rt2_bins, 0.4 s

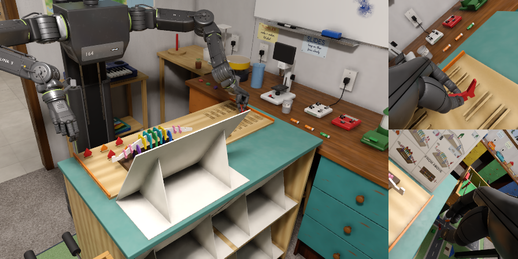R 518 -312 177, 0 0 -100, 100 1 0, 19, tips 13 24 105, 20 55 105, 5 55 105, -9 34 55, -19 34 49. L 579 430 74, 17 -4 -98, -23 -97 0, 0, tips 13 -30 105, 14 -44 105, 5 -36 57, -9 -34 51, -18 -34 46. Base. Camera 1406 -574 721, -65 57 -51, 64 77 4

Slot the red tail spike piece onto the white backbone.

0 128 128 128 128 128 128 194 128 128 128 128 128 128 128 128 128 128 128 128 128 128 128 129 91 141 129 129 44 255 128 128 128 128 128 128 128 128 128 128 128 128 128 128 128 128 128 128
